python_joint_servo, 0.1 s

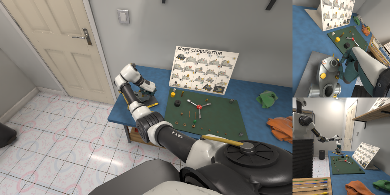R joints 43 -6 53 -39 -108 106, 541 -283 100, 0 1 -100, -34 -94 -1, 3, tips 17 33 106, 19 58 108, 6 43 70, -9 40 62, -21 39 56. Torso joints 395. Base. Head -26 49. Camera 71 -37 694, 58 -28 -76, -43 -90 1
arm.servo_j([0.749, -0.098, 0.931, -0.685, -1.891, 1.846])
arm.gripper.move(0.003)
arm.move_thumb(0.017, 0.033, 0.106)
arm.move_index(0.019, 0.058, 0.108)
arm.move_middle(0.006, 0.043, 0.070)
arm.move_ring(-0.009, 0.040, 0.062)
arm.move_little(-0.021, 0.039, 0.056)
torso.move(0.395)
base.move(0.000, 0.000, 0.000)
head.move(-0.448, 0.851)

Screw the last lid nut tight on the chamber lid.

arm.servo_j([0.575, -0.103, 1.231, -0.728, -1.682, 1.345])
arm.gripper.move(0.002)
arm.move_thumb(0.017, 0.036, 0.106)
arm.move_index(0.019, 0.057, 0.108)
arm.move_middle(0.006, 0.043, 0.073)
arm.move_ring(-0.009, 0.040, 0.065)
arm.move_little(-0.021, 0.039, 0.058)
head.move(-0.446, 0.851)
